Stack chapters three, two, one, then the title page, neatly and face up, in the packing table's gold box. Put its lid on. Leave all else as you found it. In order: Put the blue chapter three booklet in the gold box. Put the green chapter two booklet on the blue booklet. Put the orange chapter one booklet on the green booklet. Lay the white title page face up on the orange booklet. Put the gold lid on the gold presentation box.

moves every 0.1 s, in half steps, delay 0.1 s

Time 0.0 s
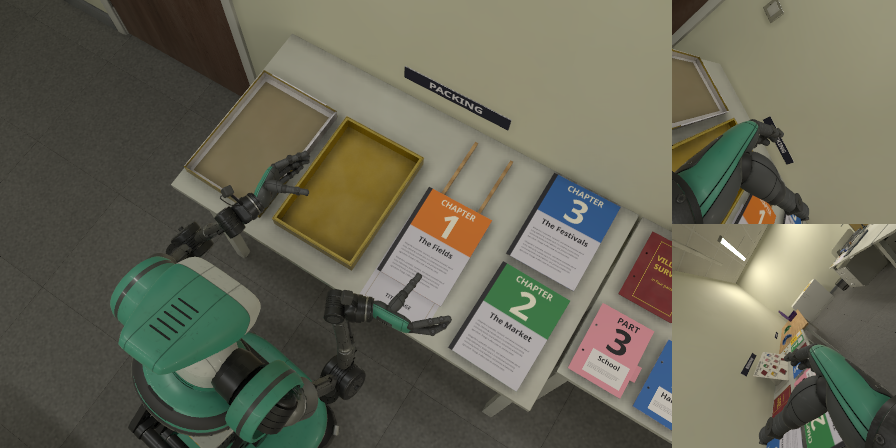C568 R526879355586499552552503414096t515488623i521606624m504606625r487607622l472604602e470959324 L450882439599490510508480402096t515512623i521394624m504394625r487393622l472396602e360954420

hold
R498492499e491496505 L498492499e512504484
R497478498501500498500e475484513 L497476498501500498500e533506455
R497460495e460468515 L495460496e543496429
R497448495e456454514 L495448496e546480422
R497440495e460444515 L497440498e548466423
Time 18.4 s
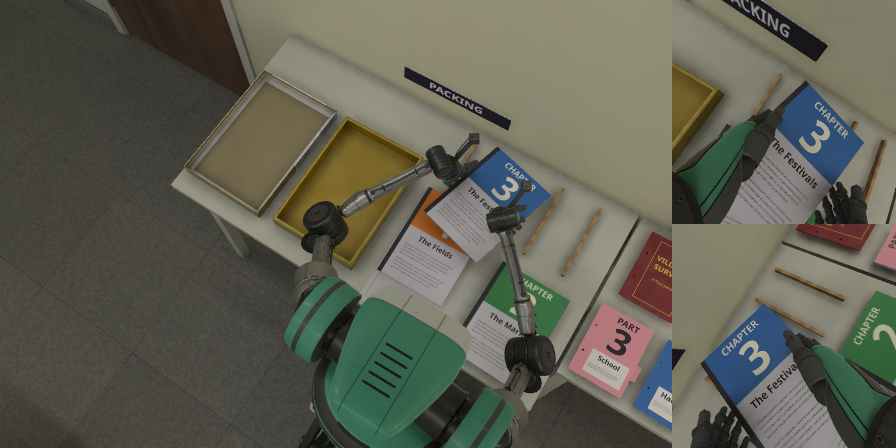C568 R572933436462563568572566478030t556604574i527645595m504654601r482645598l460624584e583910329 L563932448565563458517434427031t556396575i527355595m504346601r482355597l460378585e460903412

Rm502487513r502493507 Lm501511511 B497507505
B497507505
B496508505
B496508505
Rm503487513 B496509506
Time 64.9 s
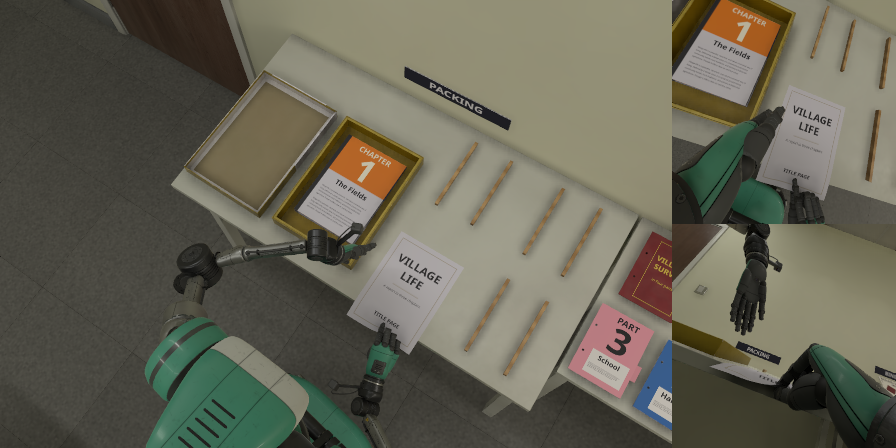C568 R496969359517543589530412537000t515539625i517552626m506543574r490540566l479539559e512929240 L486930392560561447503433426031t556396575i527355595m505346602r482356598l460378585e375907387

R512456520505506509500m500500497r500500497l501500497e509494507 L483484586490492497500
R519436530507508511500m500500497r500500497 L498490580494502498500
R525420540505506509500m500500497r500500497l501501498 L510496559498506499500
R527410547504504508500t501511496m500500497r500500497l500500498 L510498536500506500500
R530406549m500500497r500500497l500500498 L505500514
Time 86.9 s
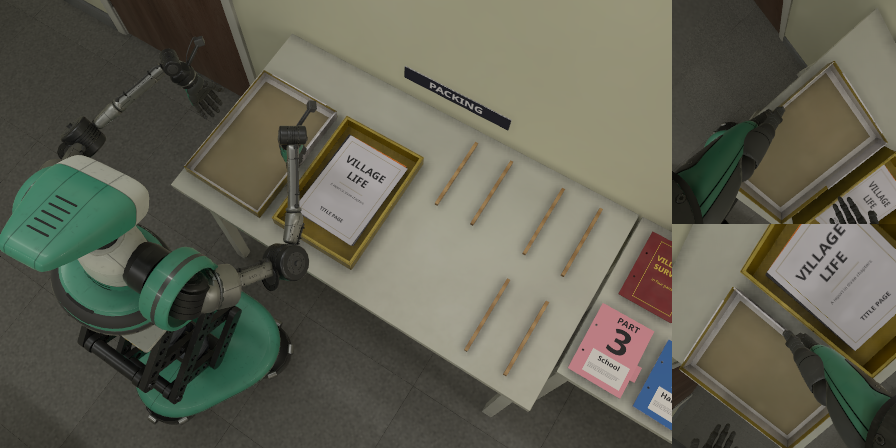C568 R422932492432549554548586482030t557604574i526643596m504654602r483644598l460622586e435914390 L384932519575549456534414462031t556396575i527355595m505346602r482355598l460378585e289908482

R497558500t499501500 L502556497
R497542500 L501542498
R497526500 L504524498
R493510505 L508510493
R487504510 L513502490
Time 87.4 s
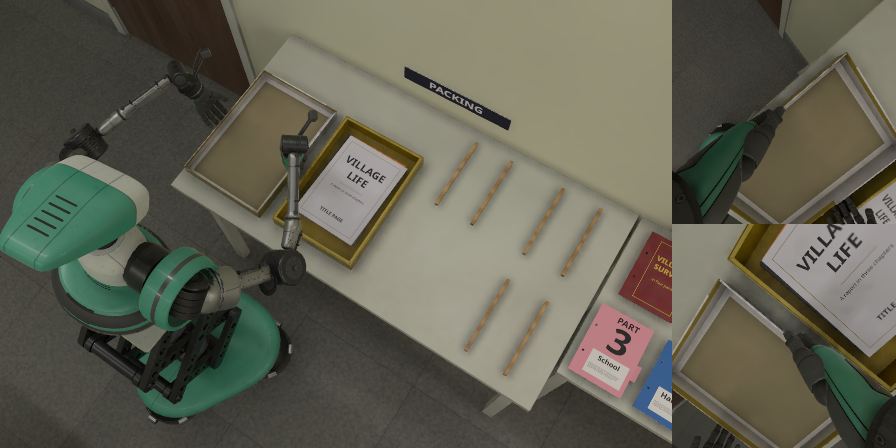C568 R422944492432549554548586482029t556604574i526643596m504654602r483644598l460622586e433918388 L385944518575549456534414462031t556396575i527355595m505346602r482355598l460378585e289912480

R483500512 L517500488m500503503r500500499
R483498509 L517500488i500501501m500503503
R485498509 Lm499503502r501502502
R488498506i501499502m500497503 L511498493i500502502r500501502
Rr499498503
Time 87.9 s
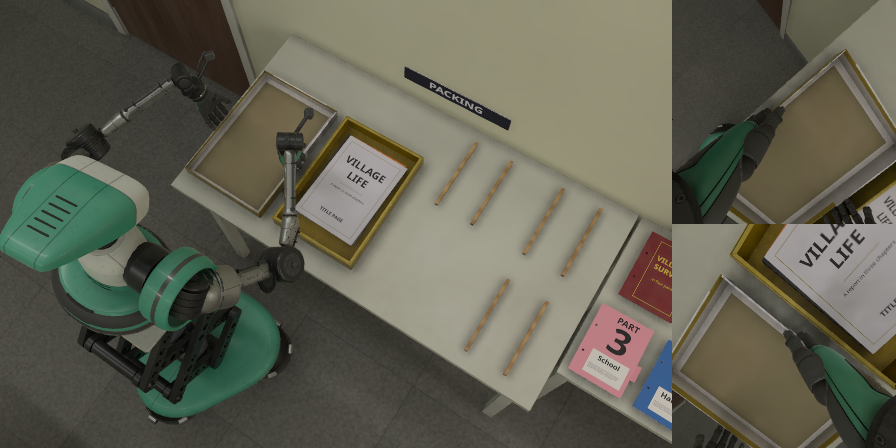C568 R419944494433551554549585481032t556604574i527647593m504656599r483648594l460622586e432918390 L387944516575551457536415461033t556396575i527353592m504344598r482352594l460378585e291912479

Ri501497504m501496505 Li501504505m500505505r501503504
R493496502i500495506r499496505 L505494494i501505506m500506507r501505505
R492486501506498502500i500495507m500495506r499495506 L505484491499500494500i501506506m500506508r501505506
R488470499510498500500i500494507 L503470490503500490500i500506507m499507508
R485444493517498498500i500493508r500495506 L498446486508502483500i500505506m499504505
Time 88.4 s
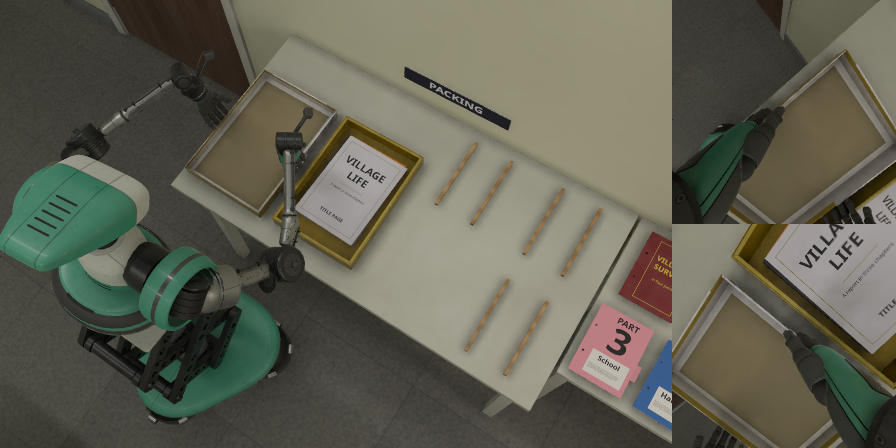C568 R420942494434551555551584483032t556604574i527646594m504656599r482647595l460622586e432918389 L387942516575551458535415460031t556396575i527355594m505345600r482353595l460378585e289912479

R483428486525496497500m501494506r500494507 L494428482513504477500i500507508m499504505r500505505
R485426480534494499500m501494506e517508455 L488424480518506471500i500506507r500505505
R484434478540492498500i500494507m501494506 L483432479519508466500m499505506r501505506e435504485
R486438476541490499500i500494507m500494506r500495506 L483438479517508462500i500507507e434506481
R487442477541490499500m500494507 L484442482517510462500m500505506
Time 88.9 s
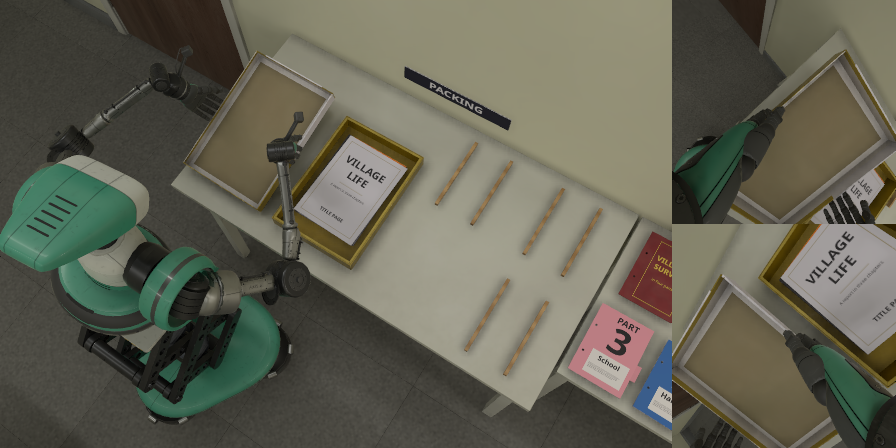C568 R419925488435540564557582507030t556604574i527644596m504654601r482645597l460622586e436919378 L382924514584540463515418445031t556396575i527356596m504345601r482355597l460378585e275912477

R490448480541488499500m500495506r500496504 L484448485518510461500m500506506
R491454483542486498500i501495505 L487454487518512461500i500507507
R494462485541484496500m501494506 L487462490518514464500i501506506
R495466486540484498500r500496504 L488466493518516464500m500505506
R497468488540482498500i501495505 L488468493518518464500i501505506m500506507
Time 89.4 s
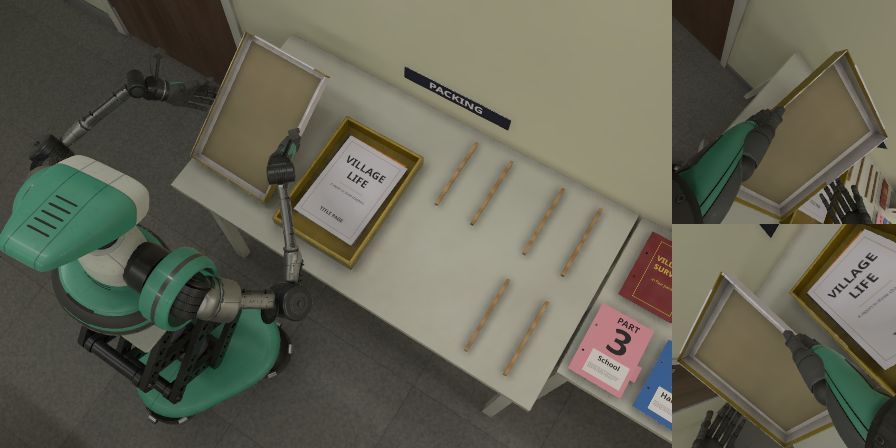C568 R419913483431523569561570537029t556604574i527643597m504653601r482644599l460622586e437923364 L377913513589523461488430430029t556396575i527358597m504346601r482356599l460378585e263914471

R497470488540482498500m501494507 L489470494518518464500r501503503
R499472489541482496500r500498502 L490472497520518465500i500505506r501503502
R499476489539480495500 L490478497521518466500
R501484493538480494500 L493486499522518469500r500502501
R502494497537480491500 L494496501522520469500i500504504r500503503
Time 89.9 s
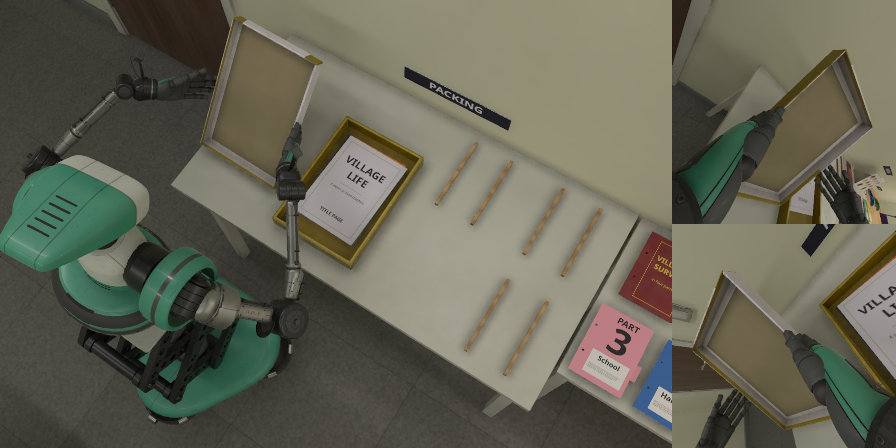C568 R422907480424508565560549564029t556604574i527642598m504654601r482643599l460622586e434925355 L373907513588509453463452421029t556396575i527358599m504346601r483358599l460378585e259919464

R504500498537480488500i500497503r500499501 L496502502523520470500
R504504498535480487500 L498504503525520471500i500503503
R503506500535480487500 L498506503527520473500r500501502
R503506500535480487500m501492508r499500500 L499508504527520473500i500502502
R503512502535482484500i500499502r500501499 L501514506528518474500i500501501r501500500
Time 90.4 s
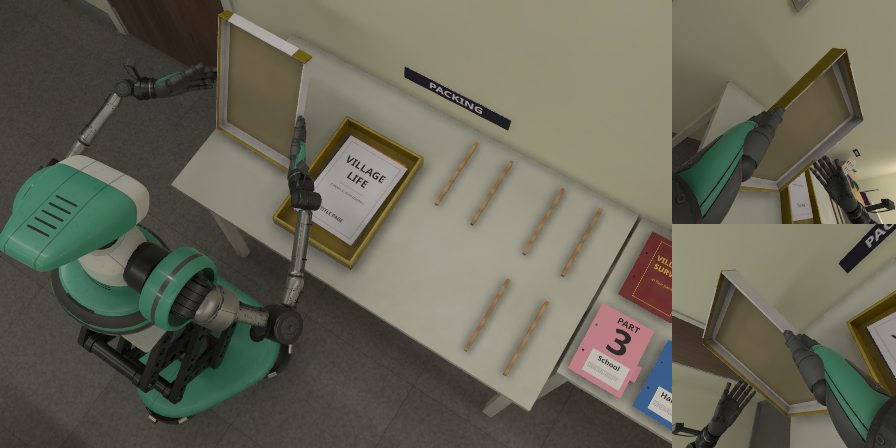C568 R425909478417502556555518581029t556604574i527641599m504654601r482643600l460622586e429930354 L371908516582502443445481419028t556396575i526359600m504346601r482358601l460378585e266928459

R502518507535484481500i500500501r500502498 L503518505530516475500m501507507r500498498
R503524510535486481500 L508524506531514476500i501500500
R503528510533486480500i500499501m501492509 L509528507533512477500r500498498
R501532511534488479500 L509536507533512477500i500499499m502507508
R502538514533488477500i500501498 L511540509533510477500r500499499
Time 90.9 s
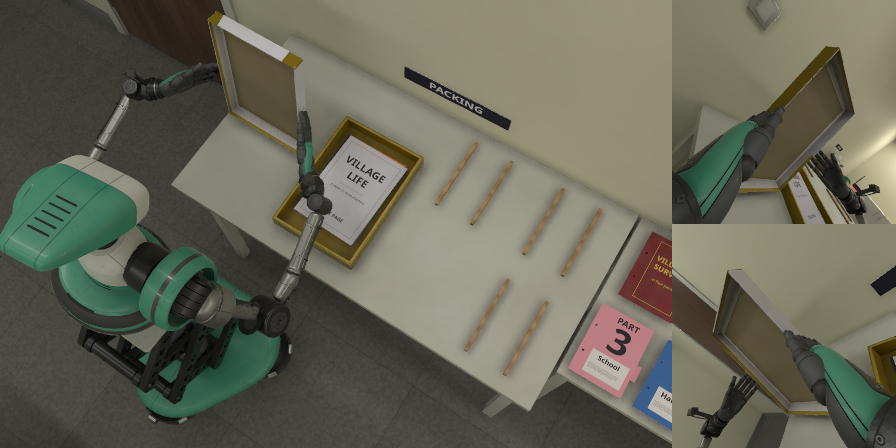C568 R428915480414502551550488585028t556604574i527641600m504654601r482645598l460622586e421935360 L371914519579503439439512422029t556396575i527359600m503346601r483356598l460378585e277932457

R503546515533490477500i500502497 L514548508533510477500i500499498m502508509
R503554515532492479500 L515554507533508480500i500498498
R497558510528492481500 L512558501529506482500
R487552497518492486500i500501499m502492508 L504554488519506489500
R471530472497492500500 L486532463498508503500m502509509
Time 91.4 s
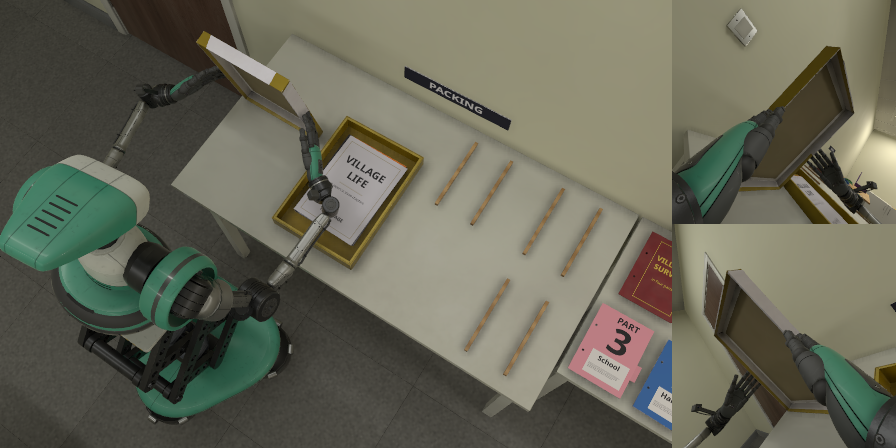C568 R430930482414504550544456579029t556604574i527643597m507654602r482645598l460622586e412938373 L372929522579505439443544430030t556396575i527356597m507345601r482355597l460378585e291934457

R457514451477494513500 L470512441479508517500m499509509
R453506446467494520500m497491509 L468504437470508522500m498509510e424516451
R457504451464492523500m494492509 L473504443467508523500m496509510
R462506460464492523500m492492508 L480506451466508524500m494509510
R466506466464492523500m491492508 L482504455465508526500m493509510
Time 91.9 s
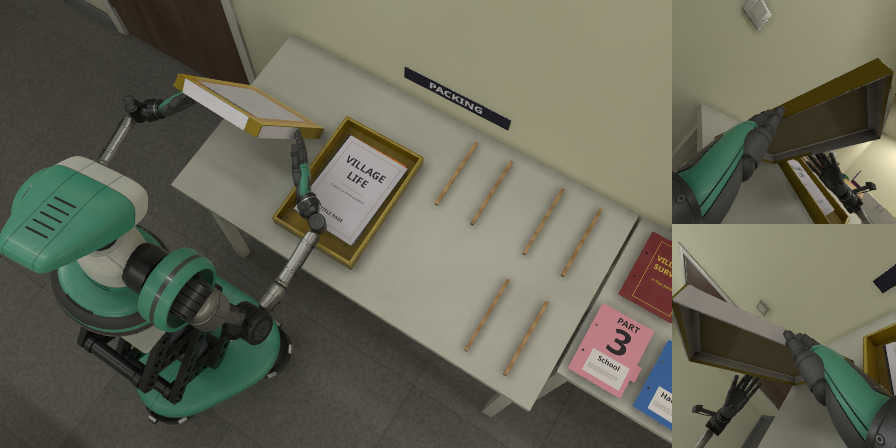C568 R422931470413502550548480585029t556604574i527644596m508653602r482645598l460622586e409941357 L364931510578502438439520424030t556396575i527356597m509346601r482355597l460378585e278937447

R466500466467492523500m496492508e525482438 L482500455466508524500m494509509
R466500466467494523500e529478444 L482500455468508521500
R470504474468496521500m501492508 L490504461468506521500m498510509
R472508483468496521500 L495508471468504521500m501509509
R476512492467496523500m502492509 L501510476467502523500m501509509
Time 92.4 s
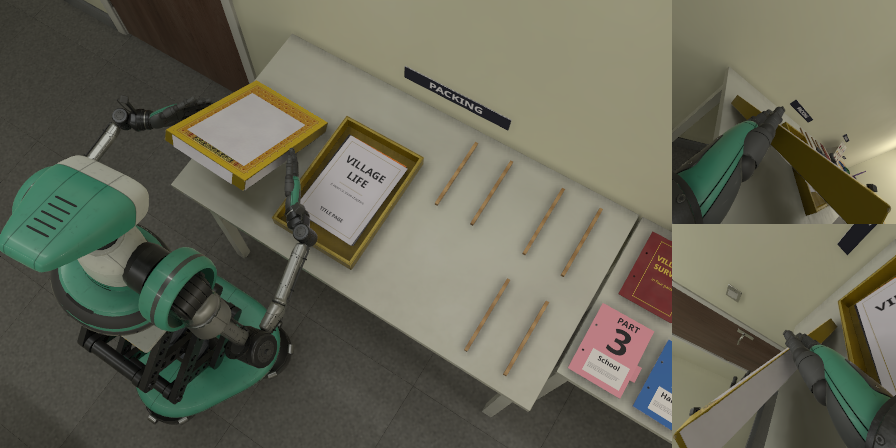C568 R416932462414499551551515585029t556604574i527644596m501653601r482645598l460622586e413937340 L359932501579500439439484422030t556396575i527356597m500347602r482355597l460378585e262935441

R478512493466498521500m503492509 L503510477467502523500m502509510
R478512493467500520500m503491509 L504510478468502521500m502509510
R478510496468502521500m504490510 L506512479468500521500m503509509
R481510505468504518500 L514510483470496522500m504509509
R482510514466504514500m503491510 L521510489473494525500m504510509
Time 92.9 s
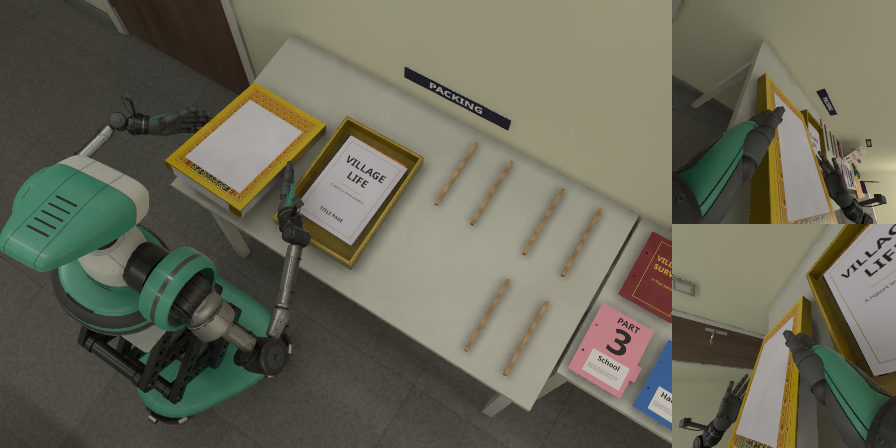C568 R413936461418501557550551570030t556604574i527644596m504654601r482645598l460622586e423929333 L359936498583502445453449428030t556396575i527356597m502346601r482355597l460378585e250927443

R483508522466506511500 L526508493475494526500m504510510
R483508525466508511500m502490511 L529508495476492527500
R485506526467510510500 L531508496477492526500
R485506526467510510500m501488512 L531508496477492526500
R483506528468510508500 L534508496479490527500
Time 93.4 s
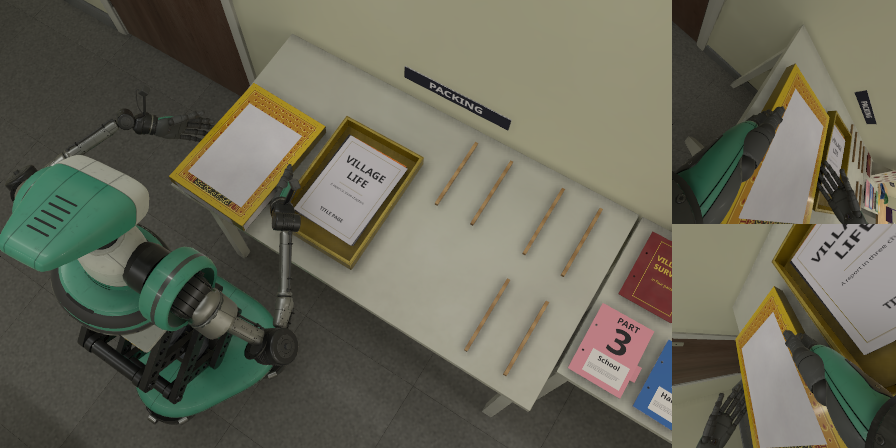C568 R411940467425515565552573543030t556604574i527644596m505655600r482645597l460622586e428927341 L365940499587514453478426436030t556396575i527356597m506346601r482355597l460378585e249919454

R481508531468510505500 L536508496484490530500m500511511
R479508534468510498500m500488512 L539508492490490533500
R477508533468508493500 L540508491494490531500m499511512
R478510531471508492500 L539508492496492528500m498512512
R479510530477506494500m497489511 L536508493496494525500
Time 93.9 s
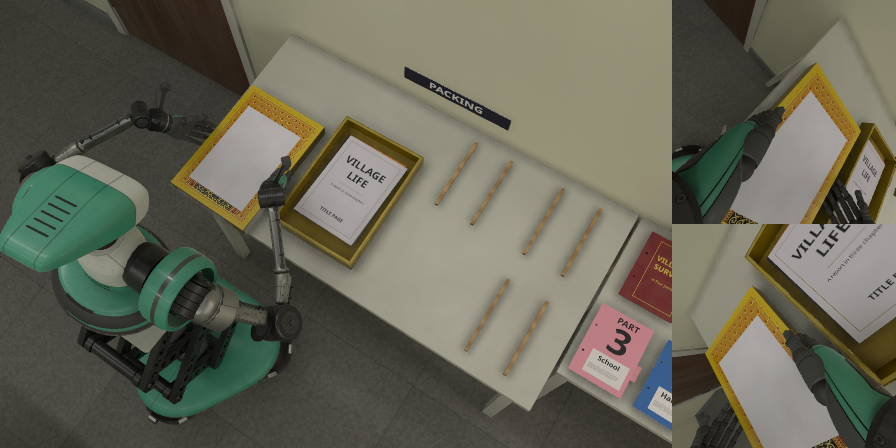C568 R409942473434536566559579516029t556604574i527644596m508653602r482645597l460622586e430929354 L372942500586536463507421439030t556396575i527356597m507346601r483354596l460378585e256918462

R483508522484504498500m496489511 L529508492495496516500m497512512r499501501
R485506516492502501500m495489511 L522506492494498508500m497512512
R487506510496498505500 L515504491494502501500m496512512l500501501
R488504506m494489511 Lr500502502
Rr501499501 Lm496512512
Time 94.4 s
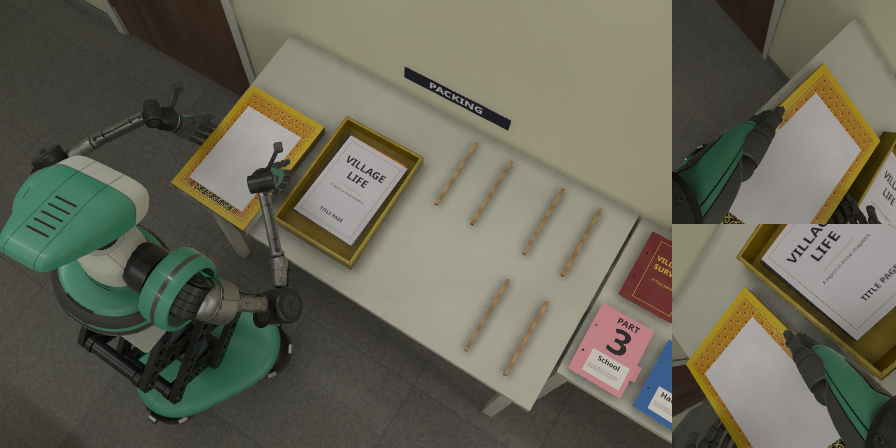C568 R408944477440548564565576503030t556604574i527644596m507653602r482645597l460623585e430929365 L375944500581548467521423439030t556396575i527356597m506346601r482354596l460377585e264919467

Ri500499501m494488511 Lm496512512r500502502
R489500504m494488511 L509500492m496512512l500501502
R489492504m493488511 L509490492m496512512
R488476503 L509474492m496512512l501500501
R488450503m496488512r501499502 L509450492m497512512r501502502
R493426502 L513428490l501500500
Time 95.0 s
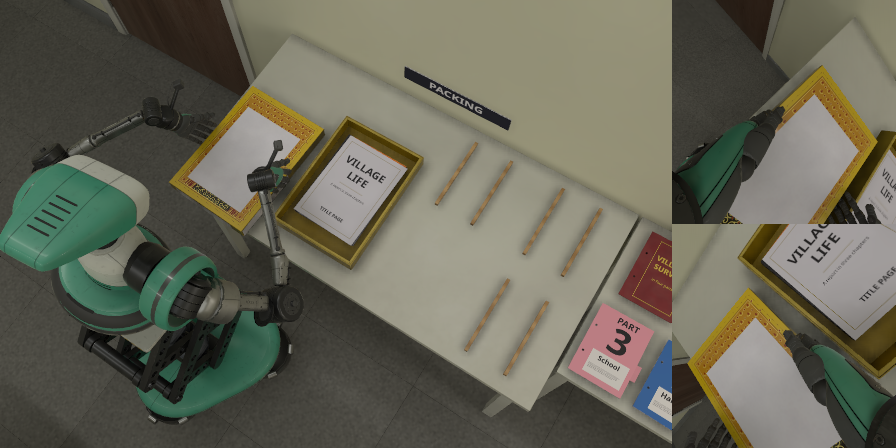C568 R408941477439548563564577503029t556604574i527643597m500654601r482646596l460623585e430928366 L375941500581548467521423440030t556396575i527356597m502346602r481355596l460377585e265919468

R514422495 L532422482m499511511r502502503l501501502
R538430487m500487513r501499501 L557430473m500511511r502503504
R565458475m501487513 L584458461r502503503l500501501
R583482468i500501500 L601484455497502495500m501511511r502503503l500502502
R591496465m502486514r501498502 L609496451r502503503l500501501
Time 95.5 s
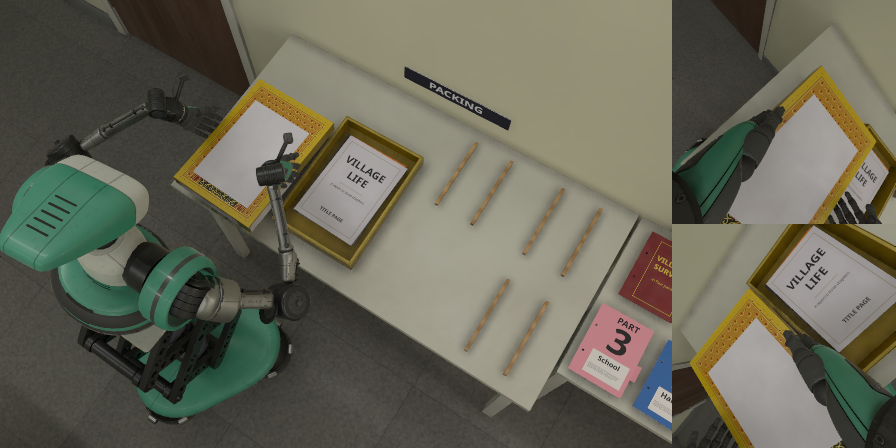C568 R422926471439548563564577503030t556604574i527644597m500654601r482646596l460623585e437922364 L389926494581548467521423440030t556396575i527356597m502346602r482355597l460377585e281918474

R591496465r501497503 L609496451r502503504l500500499
R590498466503496505500i500501499m503486514 L608496450m501511510r502503504l500501500
R590498466i500501498m504486514r501497503 L608496450495500493500l500501501
R590498466m504486514r501497503 L607496451m502512511l500500501e590496489
R591498467m504485514r500497504 L609496451e589490486
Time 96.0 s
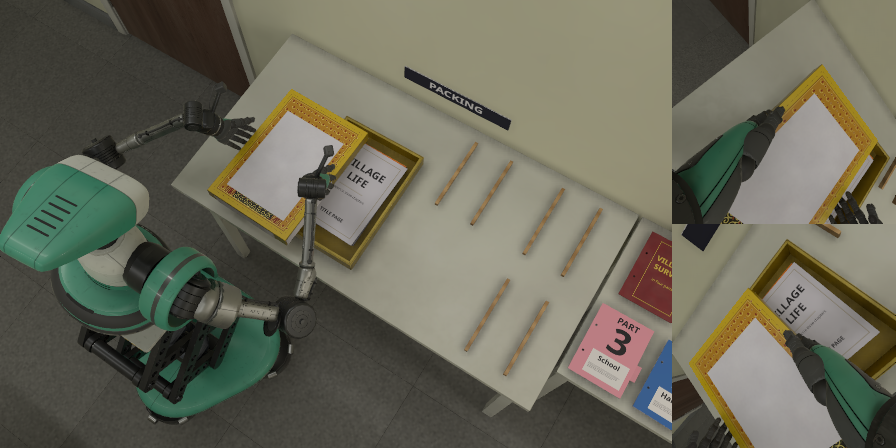C568 R446926462439548562564577503030t556604574i527644597m502654601r483645596l460623585e441918355 L413926485581548467522423441030t556396575i527356597m503346601r482355597l460377584e300919474

R591498467i500501498m504486514r500496504 L609496451m501512512r502504504l500501501e589486481
R591498467503496505500i500501498r499497504 L608496450
R590498466m503486513 L608494450498500493500
R589498468m503487512 L605494450e585474470
R578498472506496505500r498497503 L597496451r501504505e572460480
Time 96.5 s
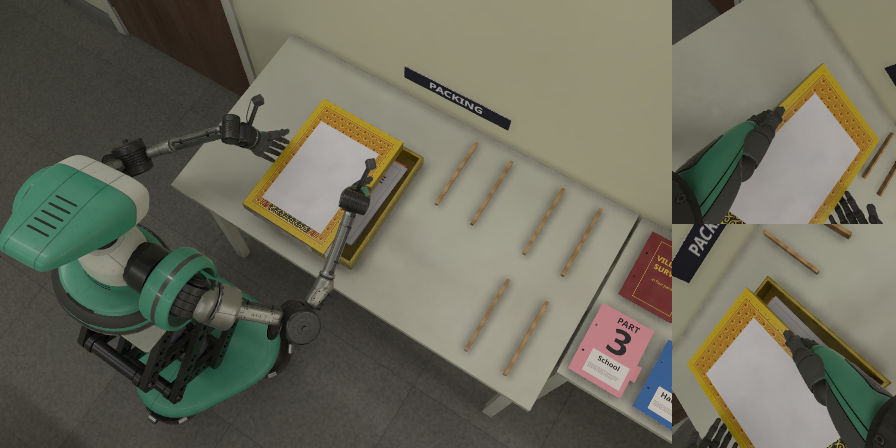C568 R472926452438548562564577504028t556604574i526641600m504654602r484645597l460623585e445912351 L439926474582548468522423440030t556396575i527356597m504346601r483355597l460377585e324914469

R564498476m503486513 L583496458e557454489
R542496485r497497503 L560494468m501513513e541462494
R521496493 L538496477495502493500r500504505e525478494
R502498501 L522494484r500504505e511492496
Lr500503504
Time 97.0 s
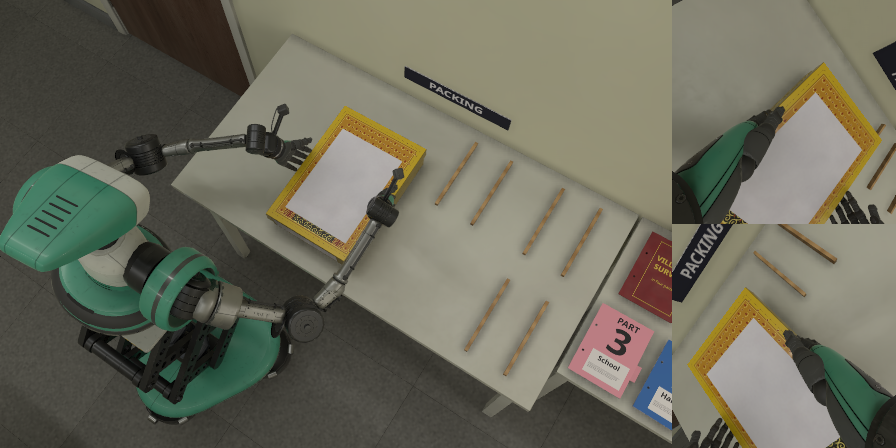C568 R487926446438548562564577505028t556604574i526641600m504654602r483645597l460623585e447908352 L453926469582548469523423441030t556396575i527356597m504346601r483354597l460377585e337904466

R489498507r498496504
Lr500504504
R491498505 L510494487r500505505
R493500502507496508500m504485513 L512492484501504496500m501514513r500504504
R496504499511496511500 L515488481504504498500e510484500
R497512498513498513500 L517492478507502498500m501514513r501505504e513478500
